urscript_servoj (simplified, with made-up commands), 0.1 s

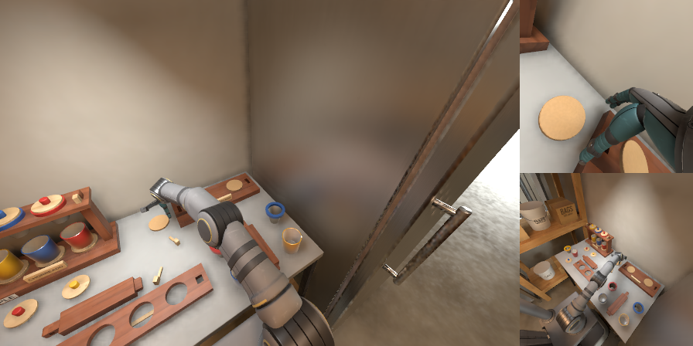R joints -4 65 19 47 -36 35 31, 707 135 65, 1 2 -100, 100 1 1, 81, tips 13 -10 103, 20 89 104, 5 90 105. Torso joints 586. Base. Camera 12 112 711, 66 -42 -62, -54 -84 0
servoj([-0.0762, 1.1391, 0.3244, 0.8217, -0.6340, 0.6030, 0.5342])
rq_move(0)
set_thumb([0.013, -0.010, 0.103])
set_index([0.020, 0.089, 0.104])
set_middle([0.005, 0.090, 0.105])
set_torso([0.586])
set_base([0.000, 0.000, 0.0000])

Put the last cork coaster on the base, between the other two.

servoj([-0.1498, 1.2569, 0.3646, 0.6722, -0.6364, 0.6371, 0.4211])
set_middle([0.005, 0.089, 0.105])
